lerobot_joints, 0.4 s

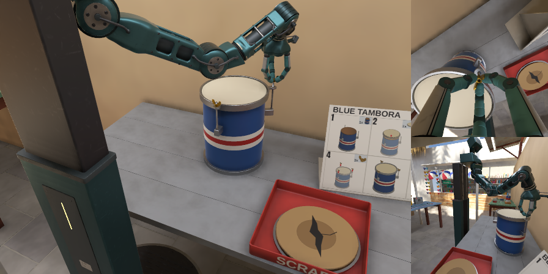R joints 42 54 66 39 -103 121, 543 -322 342, 0 0 -100, -84 -54 0, 10, tips 0 -14 152, 12 7 152, -10 6 152. Torso joints 714. Base. Camera -540 -638 831, 73 41 -55, 46 -88 -4
{"j1.pos": 41.7, "j2.pos": 53.5, "j3.pos": 66.1, "j4.pos": 39.2, "j5.pos": -103.1, "j6.pos": 120.7, "grip.pos": 7, "thumb_x.pos": 0.0, "thumb_y.pos": -14.2, "thumb_z.pos": 152.4, "index_x.pos": 11.6, "index_y.pos": 6.7, "index_z.pos": 151.9, "middle_x.pos": -10.3, "middle_y.pos": 5.9, "middle_z.pos": 152.3, "t1.pos": 714.0, "forward.pos": 0.0, "left.pos": 0.0, "turn_left.pos": 0.0}

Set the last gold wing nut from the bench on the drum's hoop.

{"j1.pos": 41.7, "j2.pos": 53.3, "j3.pos": 65.7, "j4.pos": 39.1, "j5.pos": -102.7, "j6.pos": 120.3, "grip.pos": 0, "thumb_x.pos": 0.5, "thumb_y.pos": -4.7, "thumb_z.pos": 147.9, "index_x.pos": 5.6, "index_y.pos": -1.3, "index_z.pos": 147.9, "middle_x.pos": -8.3, "middle_y.pos": 1.0, "middle_z.pos": 150.8, "t1.pos": 714.0, "forward.pos": 0.0, "left.pos": 0.0, "turn_left.pos": 0.0}
